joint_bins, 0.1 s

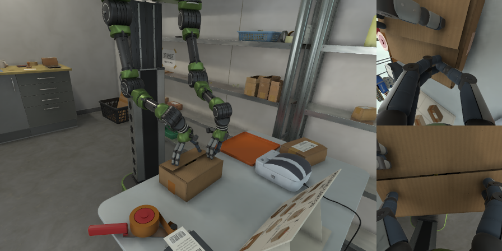R joints -9 12 74 41 -80 76, 556 -68 117, 21 4 -98, 23 -97 1, 126, tips 0 -89 136, 12 86 139, -12 88 137. L joints -14 24 57 -7 -84 -63, 600 42 117, 12 -52 -85, -18 83 -53, 0, tips 0 2 143, 12 -4 147, -12 -4 147. Torso joints 719. Base. Camera 1298 -577 666, -76 52 -39, 55 84 4

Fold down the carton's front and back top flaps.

128 128 128 128 128 128 255 128 126 127 128 130 126 128 129 127 128 128 128 128 128 128 0 128 128 128 128 128 128 128 128 128 128 128 128 128
